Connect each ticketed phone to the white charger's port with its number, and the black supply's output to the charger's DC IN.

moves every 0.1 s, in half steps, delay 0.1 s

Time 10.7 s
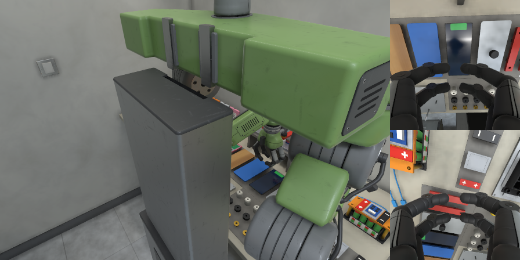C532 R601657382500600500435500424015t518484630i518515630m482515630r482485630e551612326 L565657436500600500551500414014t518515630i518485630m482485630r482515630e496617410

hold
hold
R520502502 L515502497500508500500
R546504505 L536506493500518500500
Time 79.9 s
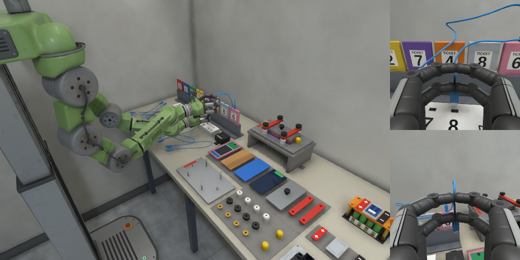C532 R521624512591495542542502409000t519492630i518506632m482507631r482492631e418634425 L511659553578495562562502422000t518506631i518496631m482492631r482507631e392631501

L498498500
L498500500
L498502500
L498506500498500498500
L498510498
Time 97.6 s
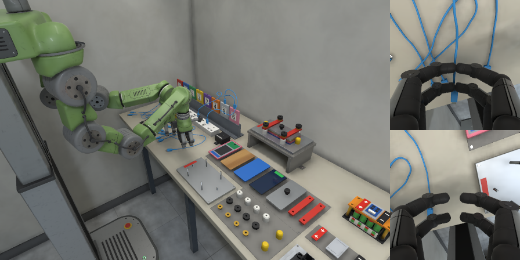C532 R478668490500600500530500405014t519485631i518515631m482515631r482485630e428626435 L456673523501600499519499402000t518507631i518495631m482493631r482508631e381607502

R448530565 L453492560500486502500
R465520542502498500500 L470496539500486500500
R482508519 L484498517
R493502505 L493496505
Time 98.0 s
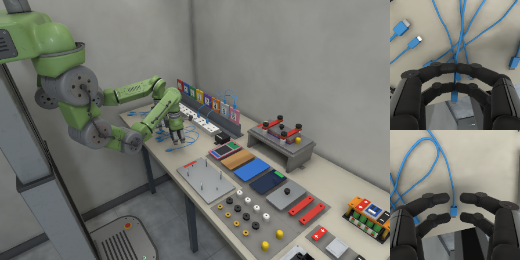C532 R468675504500600499532499405014t519485631i518515631m482515631r482485630e427628441 L446672536501600499527499404000t518507631i518495631m482493631r482508631e375607504

L498498500502500502500
hold
hold
L498498498
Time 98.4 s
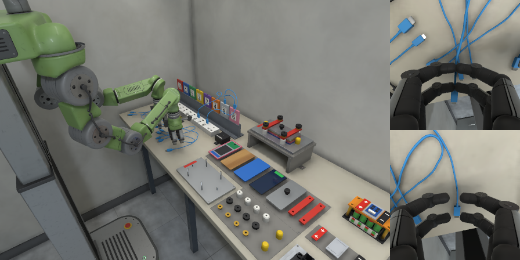C532 R467675505499600500533500405014t519485631i518515631m482515631r482485630e426628441 L446671537500600500528500404000t518507631i518495631m482493631r482508631e375606504

hold
R499504496
R497512493500502498500
R496524491500506498500
R494536491500510500500
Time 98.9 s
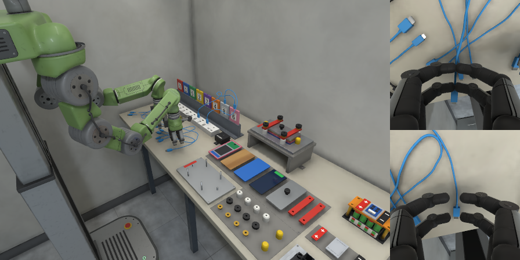C532 R467677504500600500532500405014t519485631i518515631m482515631r482485630e426628440 L446671536500600500528500404000t518507631i518495631m482493631r482508631e375606504

R496542491500508500500
R497538493
R498530498500502500500
R498520498
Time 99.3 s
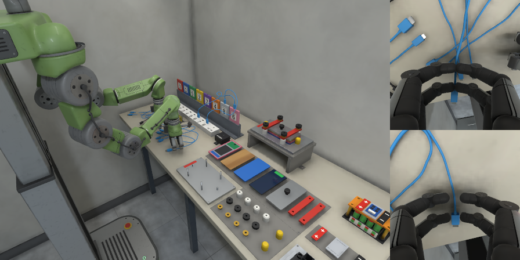C532 R466684503500600500528500404014t519485631i518515631m482515631r482485630e425631438 L446671536500600500528500404000t518507631i518495631m482493631r482508631e375606504

R498510500
R498504498
hold
hold
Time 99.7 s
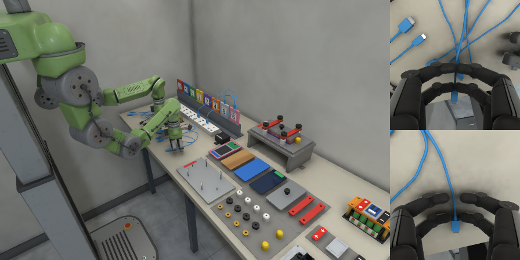C532 R466687503500600500527500404014t519485631i518515631m482515631r482485630e425631438 L446671536500600500528500404000t518507631i518495631m482493631r482508631e375606504

Rt500506500i500495500m500495500r500505500 L498484498
Re502498502 L500466498500498500500e502504500
Ri500495500m500495500r500505500 L507440497500488500500e509502504
Rt500504500i500495500m500494500r500505500 L513426495500476500500e517490506
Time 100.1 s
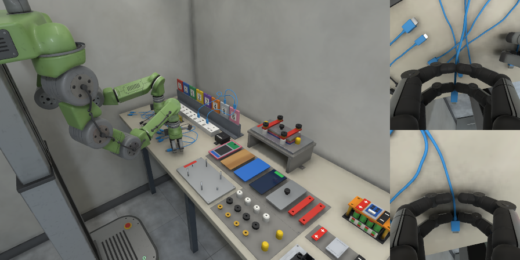C532 R466687503500600500527500404006t519490631i518511631m482512631r482489631e425631438 L446667536500600500529500404000t518507631i518495631m482493631r482508631e375606504

Ri500495500m500494500r500505500 L527420489500474500500e529476508
Rt500504500i500495500m500494500r500505500 L536426485500480500500e537474508
Rt500504500i500495500m500499499r500501500 L536446485500488502500e539482508
Rt500505499i500495499r500500499 L529466487500492500500e531488506
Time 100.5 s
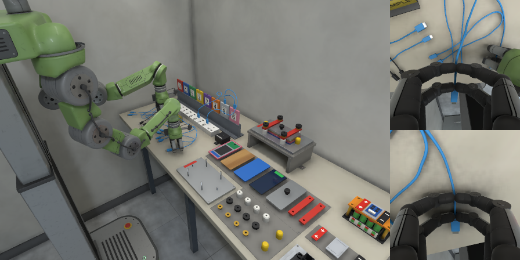C532 R466687503500600500527500404000t519493631i518507631m482507632r482492632e425631438 L452652534501600500544500410000t518507631i518495631m482493631r482508631e380603505

Rt500506499i500494499 L516484491e520494504
R498498498t500503497i500495497m500494497r500505497 Le508498502
R498488498t500504496i500493496m500492497r500507497
R498474498t500505495i500492494m500491496r500508496
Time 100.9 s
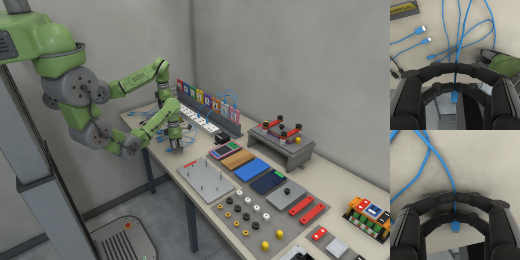C532 R466687503500600500527500404000t519494632i518507632m482507631r482492631e425631438 L455649533500600500546500411000t518507631i518495631m482493631r482508631e384602506

R500450500i500491494r500509495
R498430498t500507495m500490494r500510494
R500406498i500490494r500511494
R503392495500500500500t500508494i500489493m500489493r500512493
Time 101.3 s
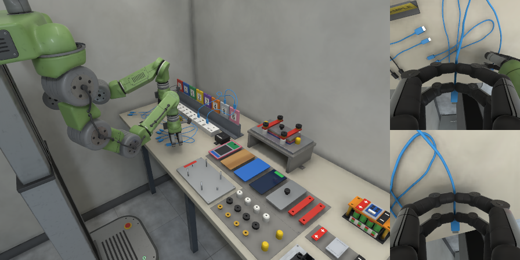C532 R466676503500600500527500404000t519494632i518506632m482507631r482492631e425629439 L455649533500600500546499411000t518507631i518495631m482493631r482508631e384602506

R520394484i500488492m500488492
R539406469t500509494i500487492m500487492r500513492
R562426453t500509493i500487491
R575446444t500510493i500486491m500486491r500514491
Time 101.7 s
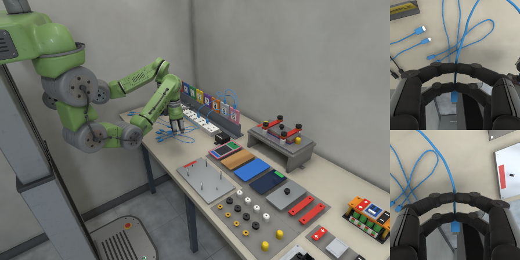C532 R472655499500600501527501404000t519494632i518506632m482507631r482492631e428621440 L455649533501600500546499411000t518507631i518495631m482493631r482508631e384602506

R563466449
R544478464
R520490482
R506494493
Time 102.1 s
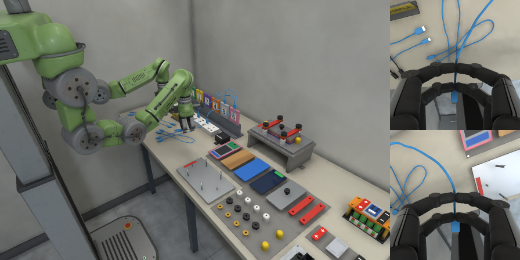C532 R484649490500600500527500404000t519494632i518506632m482507631r482492631e433614438 L455649533500600500546500411000t518507631i518495631m482493631r482508631e384602506

L498498500
R498498500
R498498502500500498500 L498496500
R496490507504496491500 L500490502507494495500
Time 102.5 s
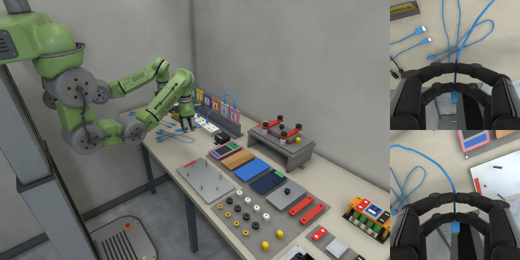C532 R484649490500600500527500404000t519494632i518506632m482507631r482492631e433613438 L455649533501600500546499411000t518507631i518495631m482493631r482508631e384602506

R493478515509490484500e481508492 L499478504515484487500
R487460526517480469500e467512483 L501460506526472475500e484508491
R482446537523474456500 L500448512534464464500
R481442545527472446500 L498444518542462455500
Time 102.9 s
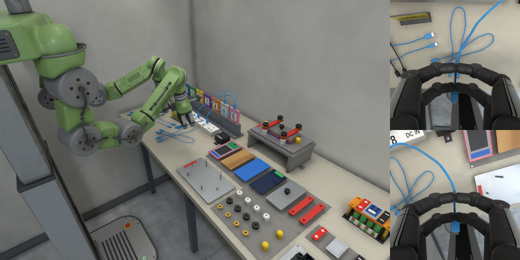C532 R483644494516598509536503407000t519494632i518506632m482507631r482492631e429615436 L456643535511598513558504419000t518507631i518495631m482493631r482508631e380603503

R482446547528476442500 L495448525545464450500
R489458545531482439500 L494458540547474448500
R497470544535490438500 L491470553551484447500
R500478543537494436500 L487478563555492450500
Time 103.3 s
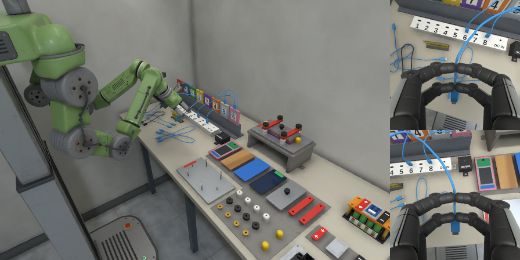C532 R481633504550580532551502414000t519494632i518506632m482507631r482492631e419624430 L456633543537580547576503435000t518507631i518495631m482493631r482508631e366613497

R500480543539498437500 L485482566559496451500
R500482541539498437500 L483484566559496451500
R502484539539498437500 L485486566559498451500
R502486539539498438500 L487486565557498452500
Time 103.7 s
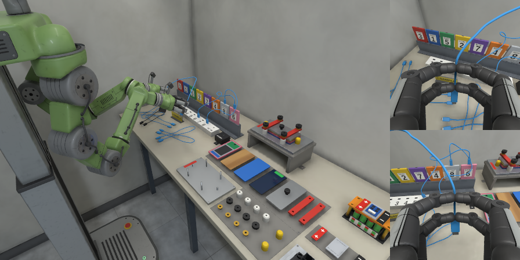C532 R482628514577541550554501416000t519494632i518506632m482507631r482492631e411634419 L453628557557539573579500439000t518507631i518495631m482493631r482508631e349624493

R503490537536498442500 L488490559552500455500
R502492531528498455500 L493494545542500466500
R502498523517498469500 L496498532529500477500
R500498510509500484500 L497498516515500489500
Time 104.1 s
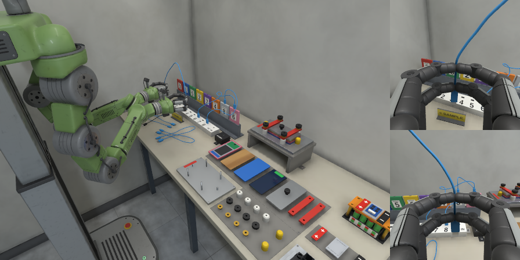C532 R483624521583500555555501417000t519494632i518506632m482507631r482492631e409638414 L452624568562498579579498438000t518507631i518495631m482493631r482508631e342632490

R500500502504500493500
hold
hold
hold
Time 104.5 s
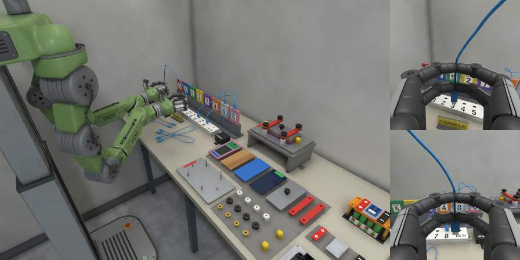C532 R483624522583495555555500417000t519494632i518506632m482507631r482492631e409639414 L452624569562493578579498438000t518507631i518495631m482493631r482508631e342634489

hold
L500500500
hold
hold
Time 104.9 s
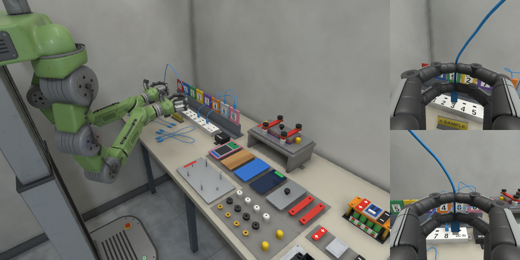C532 R483624522583495555555500417000t519494632i518506632m482507631r482492631e409639415 L452624570562493579579498438000t518507631i518495631m482493631r482508631e343634490

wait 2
B500501500
R498498498 B501503500
B502505500
B502506500
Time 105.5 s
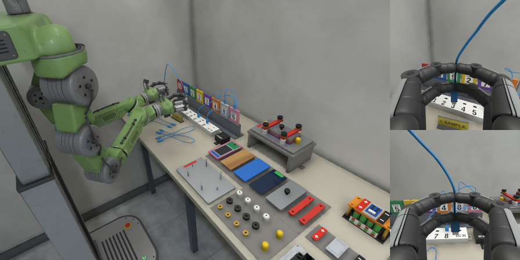C532 R483624522583495555555500417000t519494632i518506632m482507631r482492631e409639415 L452624570562493579579498438000t518507631i518495631m482493631r482508631e342634490

B502507500
B502508500
B503510500
B503510500
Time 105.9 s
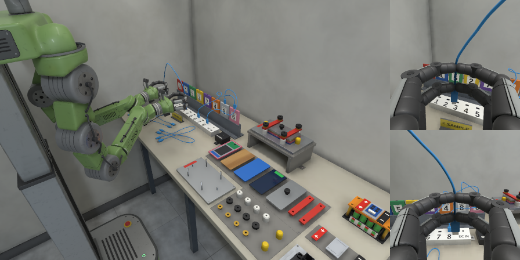C532 R482624526583495555555500417000t519494632i518506632m482507631r482492631e408639418 L451624573562493579579498438000t518507631i518495631m482493631r482508631e342634493

B503510500
B503510500
B503511500
B503510500
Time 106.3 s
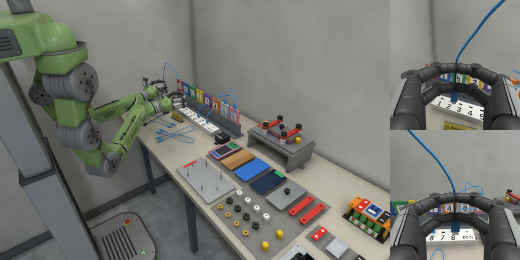C532 R481624530583495555555500417000t519494632i518506632m482507631r482492631e406639422 L449624578562493579579498438000t518507631i518495631m482493631r482508631e340634497

B502510500
B502509500
B502508500
B502506500
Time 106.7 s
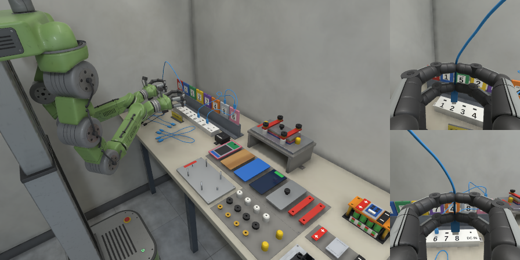C532 R479624534583495555555500417000t519494632i518506632m482507631r482492631e405639426 L448624581562493579579498438000t518507631i518495631m482493631r482508631e339634501

B501505500
hold
B501502500
hold
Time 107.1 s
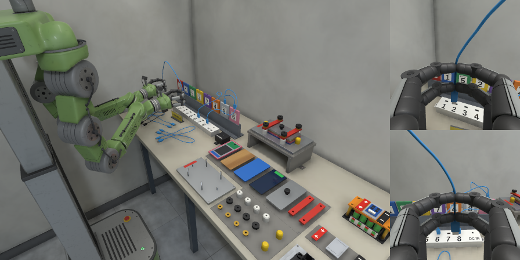C532 R479624535583495555555500417000t519494632i518506632m482507631r482492631e404639428 L447624583562493579579498438000t518507631i518495631m482493631r482508631e338634503

B501502500
B501502500
B501504500
B501506500
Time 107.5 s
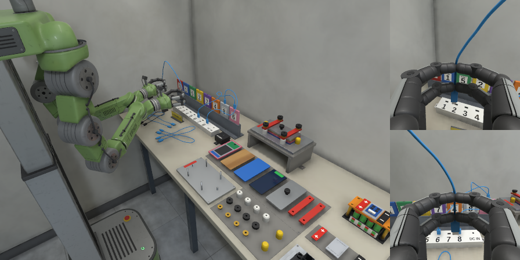C532 R479624536583495555555500417000t519494632i518506632m482507631r482492631e404639429 L447624584562493579579498438000t518507631i518495631m482493631r482508631e338634504

B502508500
B503509500
B503509500
B502510500
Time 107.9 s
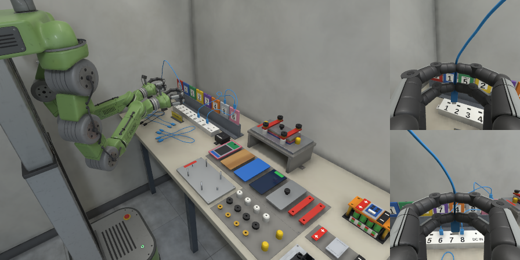C532 R478624539583495555555500417000t519494632i518506632m482507631r482492631e403639431 L446624587562493579579498438000t518507631i518495631m482493631r482508631e337634506

B503510500
B503511500
B503510500
B502510500
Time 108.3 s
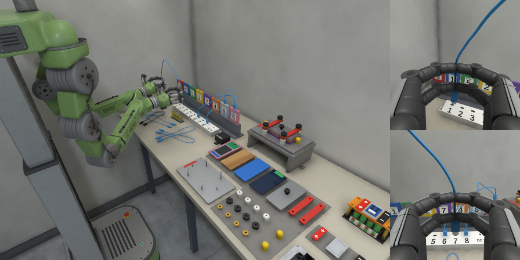C532 R476624543583495555555500417000t519494632i518506632m482507631r482492631e402639436 L445624591562493579579498438000t518507631i518495631m482493631r482508631e336634511

B503509500
B503509500
B502508500
B501506500
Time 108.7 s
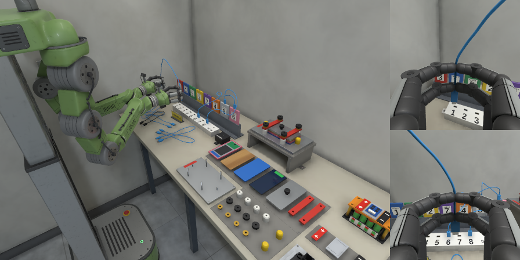C532 R475624547583495555555500417000t519494632i518506632m482507631r482492631e401639439 L443624595562493579579498438000t518507631i518495631m482493631r482508631e334634514

B501505500
B501503500
hold
B501501500
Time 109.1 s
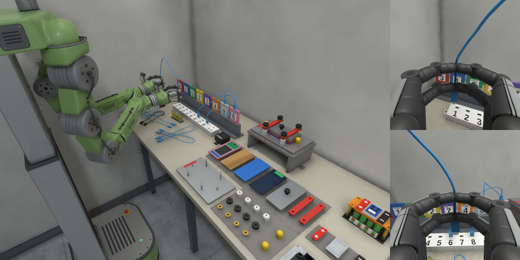C532 R474624549583495555555500417000t519494632i518506632m482507631r482492631e400639441 L443624597562493579579498438000t518507631i518495631m482493631r482508631e334634516

B501502500
B501503500
B501505500
B502507500
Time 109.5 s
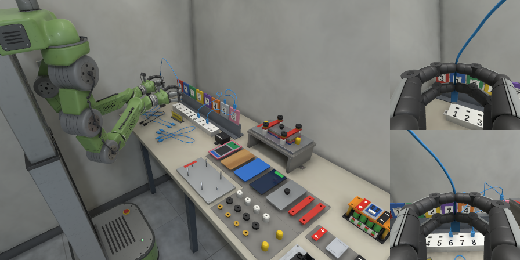C532 R474624550583495555555500417000t519494632i518506632m482507631r482492631e400639442 L443624597562493579579498438000t518507631i518495631m482493631r482508631e334634517

B502508500
B502508500
B502509500
B503510500
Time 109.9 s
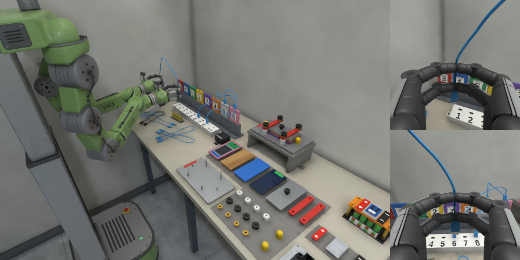C532 R473624553583495555555500417000t519494632i518506632m482507631r482492631e399639445 L441624601562493579579498438000t518507631i518495631m482493631r482508631e332634520

B503511500
B503511501
B503510501
B503509500
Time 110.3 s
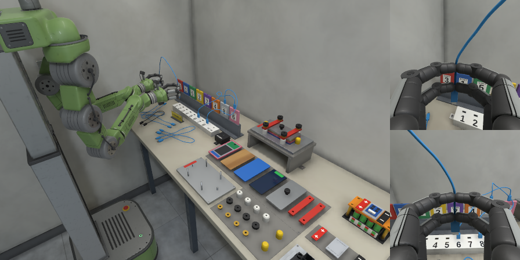C532 R472624557583495555555500417000t519494632i518506632m482507631r482492631e397639449 L440624605561493579579498438000t518507631i518495631m482493631r482508631e331634524

B503509499
B502508500
B502507500
B501505500
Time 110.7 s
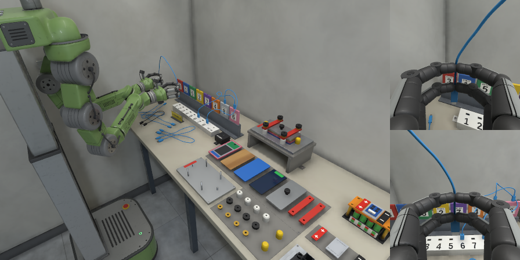C532 R471624561583495555555500417000t519494632i518506632m482507631r482492631e396639453 L439624609561493579579498438000t518507631i518495631m482493631r482508631e330634528

B501504500
hold
hold
B501501500
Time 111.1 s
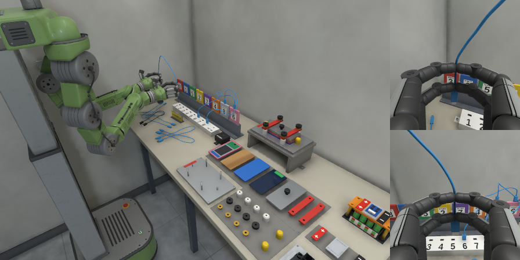C532 R470624562583495555555500417000t519494632i518506632m482507631r482492631e395639455 L438624610561493579579498438000t518507631i518495631m482493631r482508631e329634530

B501503500
B501505500
B502507500
B502508500
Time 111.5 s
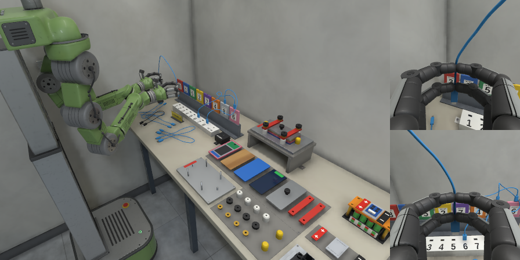C532 R470624563583495555555500417000t519494632i518506632m482507631r482492631e395639456 L438624611561493579579498438000t518507631i518495631m482493631r482508631e329634531

B503509500
B502509500
B503510500
B503510500
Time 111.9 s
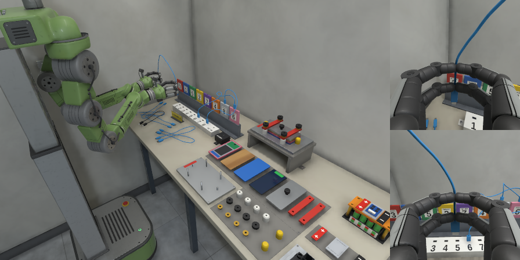C532 R468624567583495555555500417000t519494632i518506632m482507631r482492631e394639459 L437624615561493579579498438000t518507631i518495631m482493631r482508631e328634534

B503511500
B503510500
B503509500
B502508500
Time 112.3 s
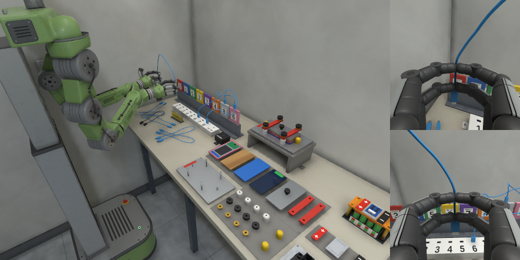C532 R467624571583495555555500417000t519494632i518506632m482507631r482492631e393639463 L435624619561493579579498438000t518507631i518495631m482493631r482508631e326634538

B502507500
B501506500
B501504500
hold
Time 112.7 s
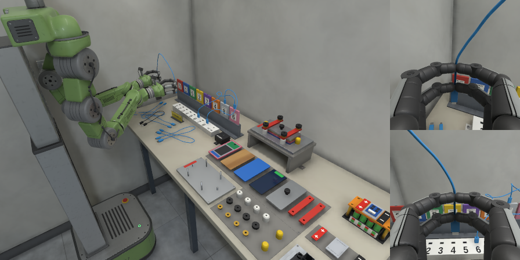C532 R466624574583495555555500417000t519494632i518506632m482507631r482492631e392639466 L434624622561493579579498438000t518507631i518495631m482493631r482508631e325634541

hold
hold
hold
Re500502500 Le500490500
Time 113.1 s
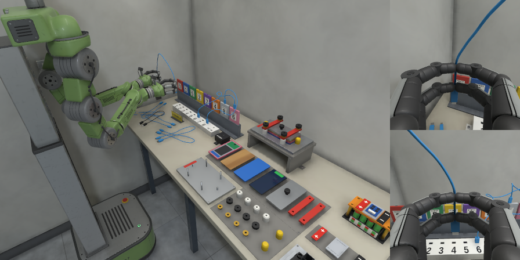C532 R466624574583495555555500417000t519494632i518506632m482507631r482492631e391639467 L434624622561493579579498438000t518507631i518495631m482493631r482508631e325634542

Re500504500 Le498476500
Re500504500 Le498468500
Re500504500 Le498466500
Re500504500 Le500464500
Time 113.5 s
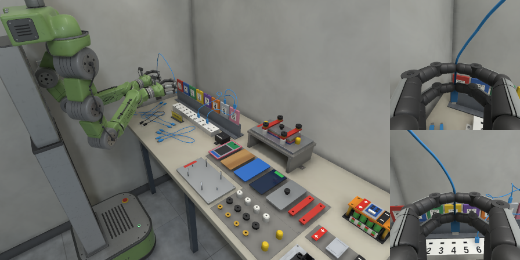C532 R466624574583495555555500417000t519494632i518506632m482507631r482492631e391640467 L434624622561493579579498438000t518507631i518495631m482493631r482508631e325630542

Re500504500 Le500462500
Re500504500 Le502462500
Re500504500 Le502462500
Re500504500 Le504460501
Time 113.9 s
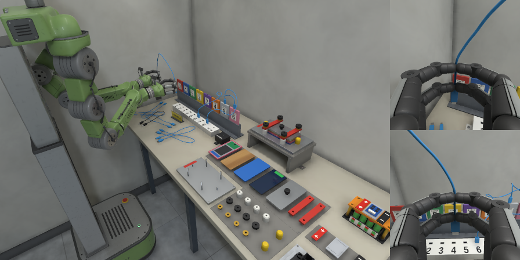C532 R466624574583495555555500417000t519494632i518506632m482507631r482492631e392640467 L434624622561493579579498438000t518507631i518495631m482493631r482508631e325623542

Re500504500 Le505458503
Re500504500 Le505458503
Re500502502 Le507458504
R499498504e500502500 L502498502e513464505
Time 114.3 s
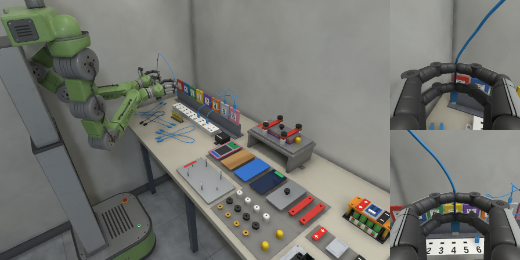C532 R466624574583495555555500417000t519494632i518506632m482507631r482492631e392641467 L434624622561493579579498438000t518507631i518495631m482493631r482508631e326614542

R502498519 L511498516502498498500e525486509
R507502538500502500500 L527498538505498497500
R516508564 L552500564507502495500
R522518582500502500500 L574502580507506493500
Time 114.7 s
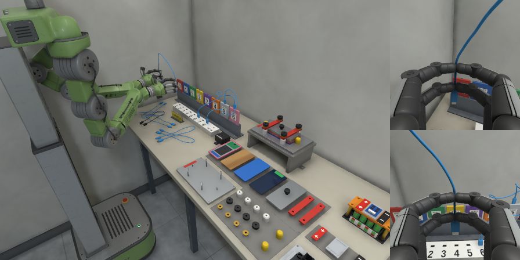C532 R467624579584495554554500416000t519494632i518506632m482507631r482492631e393642471 L438624627561490579579498439000t518507631i518495631m482493631r482508631e331611544

R531542580 L591504586508514491500
R534566564 L598504579508522491500
R534584542 L591506567507526495500
R533588527500500502500e518478540 L579504555505526497500e565542562
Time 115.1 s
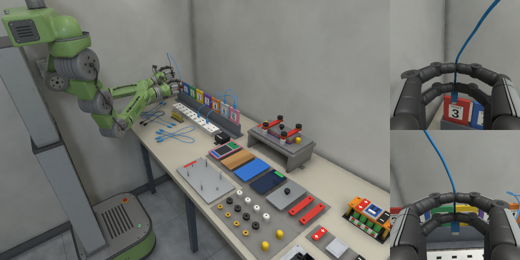C532 R474634595584494554554500416000t519494632i518506632m482507631r482492631e397639486 L457625644568482571572497430000t518507631i518495631m482493631r482508631e349621555

R528578514e511484525 L552506535500524502500e542524547
R518564510e514486529 L530506522497522505500e522504533
R513558507e513490527 L512512513494520509500e510490522
R509550504 L507504506494516507500
